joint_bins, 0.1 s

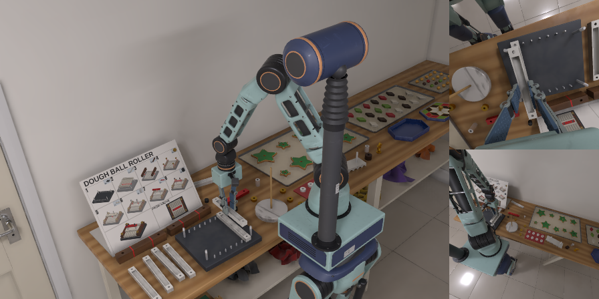R joints -44 23 -18 129 15 29 16, 357 166 112, 1 0 -100, 4 100 0, 22. Torso joints 448. Base. Camera -760 989 1210, 69 -51 -52, -62 -78 -6

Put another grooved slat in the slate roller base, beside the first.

127 133 132 129 131 122 130 18 128 128 128 128
